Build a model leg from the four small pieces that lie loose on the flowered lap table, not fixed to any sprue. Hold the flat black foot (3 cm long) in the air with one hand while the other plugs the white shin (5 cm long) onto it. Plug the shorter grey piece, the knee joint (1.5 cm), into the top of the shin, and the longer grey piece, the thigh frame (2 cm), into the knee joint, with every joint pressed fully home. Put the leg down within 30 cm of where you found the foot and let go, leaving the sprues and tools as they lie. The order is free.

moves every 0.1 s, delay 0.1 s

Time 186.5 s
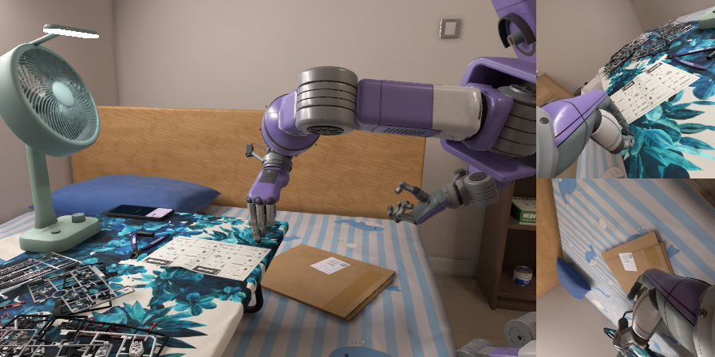C514 R582583520404475515478595521023t517521607i517573608m506543574r490540566e681541550 L497584459499600495532505595007t515468624i515437626m507455564r490458559e524513417

Lr500501505
Lm500499504r500501505
Lm500500502r500501504
Lm500500502
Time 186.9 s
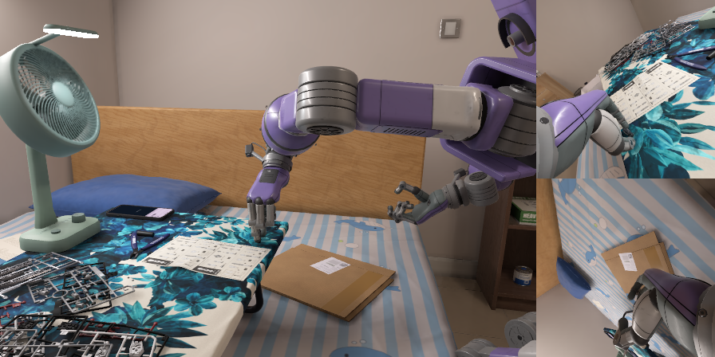C514 R582583520404475515478595521023t517521607i517573608m506543574r490540566e681541550 L497584459499600495532505595009t515470624i515436626m506456571r490459565e524513417

hold
L500498500m500500502
L500496500
L500493500m500500501
L500492500
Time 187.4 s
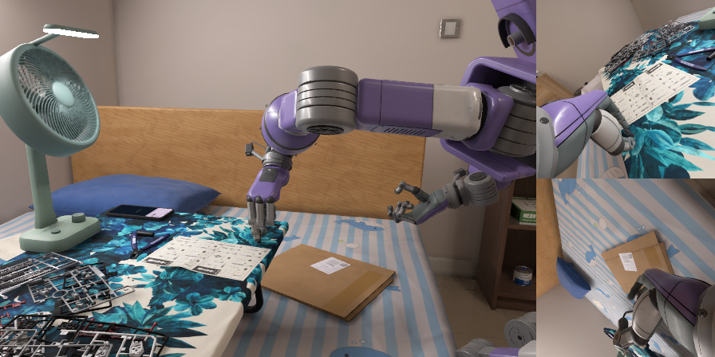C514 R582583520404475515478595521023t517521607i517573608m506543574r490540566e681541550 L497583459499600495532505595009t515470624i515436626m506456573r490460566e524513417

L500492500
L500494500e500494501
Re500499500 L500496500e501492502
Le501495502
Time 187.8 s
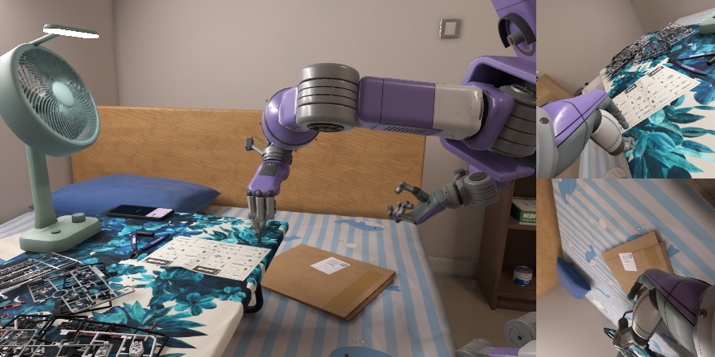C514 R582583520404475515478595521023t517521607i517573608m506543574r490540566e681540550 L497580458499600496532505595009t515470624i515436626m506456574r490460566e524512416

L500500500
hold
hold
hold
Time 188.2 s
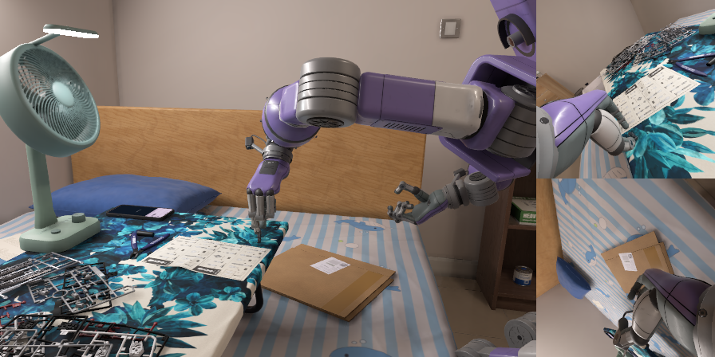C514 R582583520404475515478595521023t517521607i517573608m506543574r490540566e681541550 L497579459499600495532505595009t515470624i515436626m506456574r490460566e524510417

L499503499502499499500
L499505499505499499500
L499505499504499499500
L500503500
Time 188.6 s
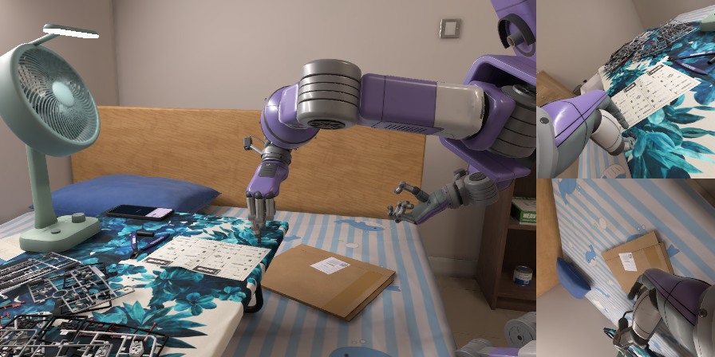C514 R582583520404475515478595521023t517521607i517573608m506543574r490540566e681541550 L497581458500600500531500595009t515470624i515436626m506456574r490460566e524511415

L500502500
hold
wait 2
L500501500t500496500i501506500
hold
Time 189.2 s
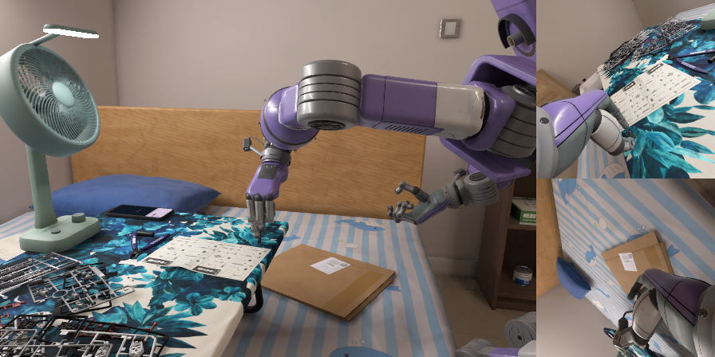C514 R582583520404475515478595521023t517521607i517573608m506543574r490540566e681541550 L497581458500600500531500595009t515470624i515436626m506456574r490460566e524511415

L500501500i501506500
Lt500496500i501506500
Li500506500
Lt499497500i500506499
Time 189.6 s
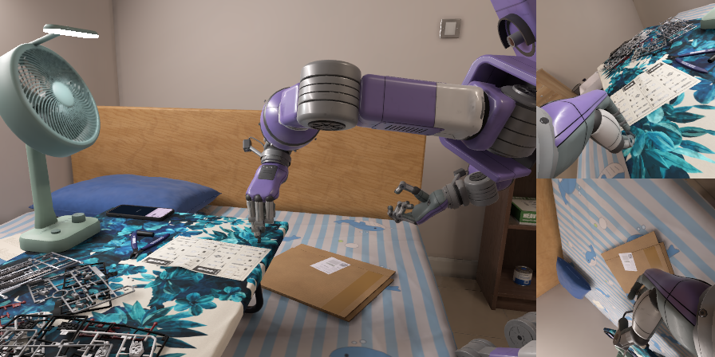C514 R582583520404475515478595521023t517521607i517573608m506543574r490540566e681541550 L497582458500600500531500595002t515466624i516442626m506456574r490460566e524511415

Lt499500500i500503499
Lt500495499i501506498m500500499r500500499
Lt501491497i501509497m500500497r500500497
hold
